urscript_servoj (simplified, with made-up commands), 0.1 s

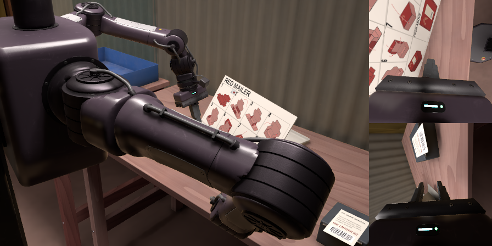R joints 90 73 -145 121 28 -40 -4, 497 -284 131, 84 4 -54, -55 3 -84, 34. L joints 94 42 -106 86 -60 8 48, 576 167 173, 15 -25 -96, -99 -4 -14, 0. Torso joints 856. Base. Camera -106 -710 724, 52 73 -45, 82 -58 1
right: servoj([1.5678, 1.2810, -2.5266, 2.1160, 0.4875, -0.7050, -0.0674])
right: rq_move(175)
left: servoj([1.6469, 0.7251, -1.8549, 1.5047, -1.0499, 0.1438, 0.8359])
left: rq_move(255)
set_torso([0.856])
set_base([0.000, 0.000, 0.0000])

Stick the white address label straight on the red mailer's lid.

right: servoj([1.3908, 1.3927, -2.3702, 1.9877, 0.5556, -0.4445, -0.1723])
left: servoj([1.6435, 0.7231, -1.8564, 1.5006, -1.0467, 0.1429, 0.8340])
set_torso([0.858])
set_base([0.000, 0.000, 0.0002])
